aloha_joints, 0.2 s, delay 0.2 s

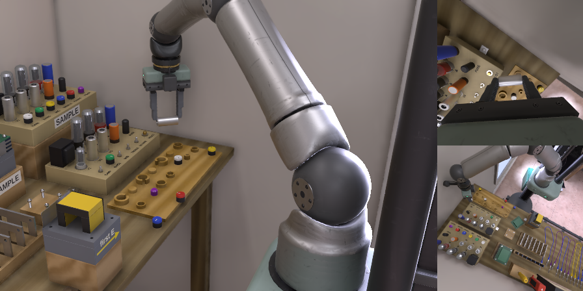R joints 38 49 -6 68 5 62 7, 526 -432 99, 0 0 -100, -78 -62 0, 52. Torso joints 487. Camera -54 745 660, 31 -84 -44, -93 -36 3
[0.668, 0.863, -0.108, 1.193, 0.092, 1.086, 0.116, 0.48, 0.487]

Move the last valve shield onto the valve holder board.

[0.788, 0.662, 0.024, 1.589, -0.018, 0.891, -0.462, 0.45, 0.487]
